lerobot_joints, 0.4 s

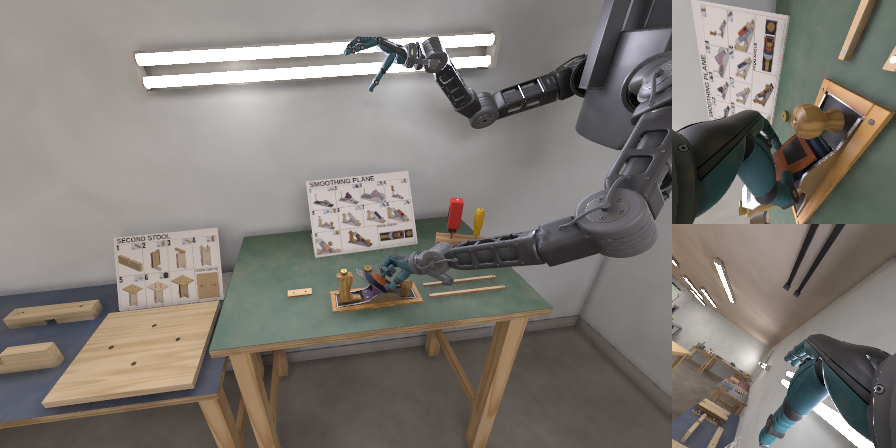R joints 67 -2 -43 79 1 -45 37, 720 127 651, 75 34 -57, 52 24 82, 96, tips 15 -12 123, 21 106 124, 4 106 125, -13 107 122. L joints 30 47 -63 72 51 -5 -53, 615 324 57, 66 28 -70, -39 92 1, 22, tips 17 -21 107, 17 -72 107, 6 -45 62, -11 -43 56. Torso joints 600. Base. Camera 500 1078 680, 28 -83 -47, -95 -29 -5
{"right_j1.pos": 66.7, "right_j2.pos": -2.3, "right_j3.pos": -43.2, "right_j4.pos": 78.5, "right_j5.pos": 1.0, "right_j6.pos": -44.9, "right_j7.pos": 37.4, "right_grip.pos": 100, "right_thumb_x.pos": 15.0, "right_thumb_y.pos": -12.1, "right_thumb_z.pos": 123.1, "right_index_x.pos": 21.1, "right_index_y.pos": 105.7, "right_index_z.pos": 124.2, "right_middle_x.pos": 4.0, "right_middle_y.pos": 106.4, "right_middle_z.pos": 125.3, "right_ring_x.pos": -12.5, "right_ring_y.pos": 106.7, "right_ring_z.pos": 121.6, "left_j1.pos": 30.2, "left_j2.pos": 47.0, "left_j3.pos": -62.6, "left_j4.pos": 72.4, "left_j5.pos": 51.3, "left_j6.pos": -4.9, "left_j7.pos": -52.9, "left_grip.pos": 23, "left_thumb_x.pos": 16.6, "left_thumb_y.pos": -21.2, "left_thumb_z.pos": 107.3, "left_index_x.pos": 16.7, "left_index_y.pos": -71.8, "left_index_z.pos": 107.4, "left_middle_x.pos": 6.4, "left_middle_y.pos": -44.8, "left_middle_z.pos": 62.5, "left_ring_x.pos": -10.7, "left_ring_y.pos": -43.4, "left_ring_z.pos": 55.9, "t1.pos": 600.0, "forward.pos": 0.0, "left.pos": 0.0, "turn_left.pos": 0.0}

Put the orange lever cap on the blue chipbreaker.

{"right_j1.pos": 66.7, "right_j2.pos": -2.2, "right_j3.pos": -43.2, "right_j4.pos": 78.5, "right_j5.pos": 1.0, "right_j6.pos": -44.9, "right_j7.pos": 37.4, "right_grip.pos": 100, "right_thumb_x.pos": 14.9, "right_thumb_y.pos": -12.0, "right_thumb_z.pos": 123.1, "right_index_x.pos": 21.1, "right_index_y.pos": 105.6, "right_index_z.pos": 124.2, "right_middle_x.pos": 3.9, "right_middle_y.pos": 106.3, "right_middle_z.pos": 125.3, "right_ring_x.pos": -12.6, "right_ring_y.pos": 106.7, "right_ring_z.pos": 121.6, "left_j1.pos": 33.8, "left_j2.pos": 46.5, "left_j3.pos": -68.1, "left_j4.pos": 69.4, "left_j5.pos": 54.0, "left_j6.pos": -2.4, "left_j7.pos": -52.7, "left_grip.pos": 8, "left_thumb_x.pos": 18.4, "left_thumb_y.pos": -44.0, "left_thumb_z.pos": 97.9, "left_index_x.pos": 20.6, "left_index_y.pos": -51.0, "left_index_z.pos": 97.4, "left_middle_x.pos": 6.4, "left_middle_y.pos": -44.8, "left_middle_z.pos": 62.5, "left_ring_x.pos": -10.7, "left_ring_y.pos": -43.3, "left_ring_z.pos": 56.0, "t1.pos": 600.1, "forward.pos": 0.0, "left.pos": 0.0, "turn_left.pos": 0.0}
